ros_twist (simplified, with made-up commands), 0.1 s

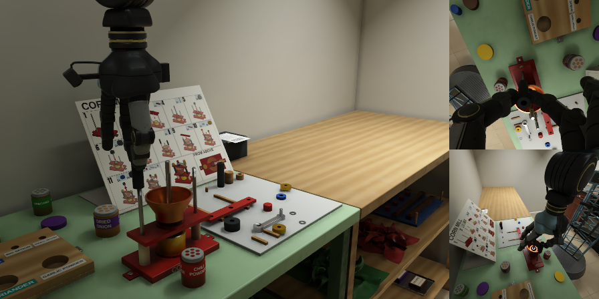R 720 -18 228, 2 -2 -100, 75 -66 3, 13, tips 0 -20 175, 30 98 175, 0 16 177, -30 95 177. Camera 320 546 431, 37 -89 -28, -92 -38 -1

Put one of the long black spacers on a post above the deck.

twist: {linear: {x: -0.004, y: -0.001, z: -0.047}, angular: {x: 0.00, y: 0.00, z: 0.00}}
gripper: {position: 0.000}
thumb: {thumb_x: 0.000, thumb_y: 0.000, thumb_z: 0.000}
index: {index_x: 0.000, index_y: 0.000, index_z: 0.000}
middle: {middle_x: 0.000, middle_y: 0.000, middle_z: 0.000}
ring: {ring_x: 0.000, ring_y: 0.000, ring_z: 0.000}
